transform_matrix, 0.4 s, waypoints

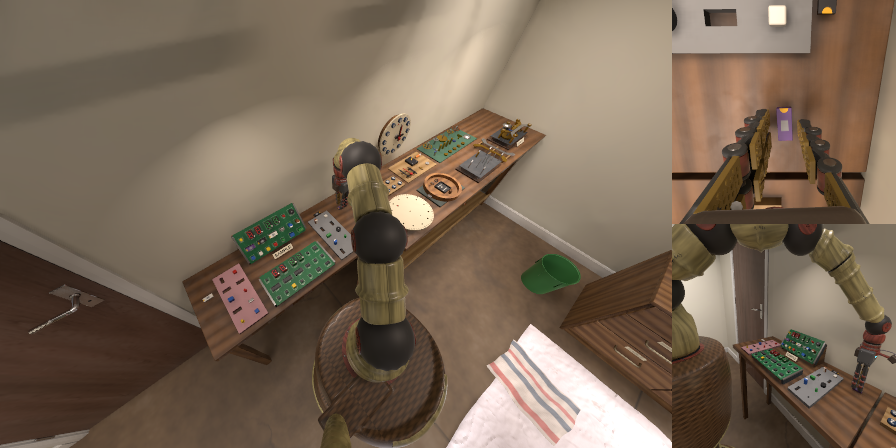R 641 -397 44, 0 0 -100, 100 2 0, 29. Base. Camera 36 139 959, 45 -38 -81, -64 -77 0
matrix: -0.023 1.000 0.001 0.641 1.000 0.023 -0.002 -0.397 -0.002 0.001 -1.000 0.044; gripper: 0.029
base: 0.000 0.000 0.000

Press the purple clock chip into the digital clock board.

matrix: -0.026 1.000 0.000 0.641 1.000 0.026 -0.001 -0.398 -0.001 0.000 -1.000 0.030
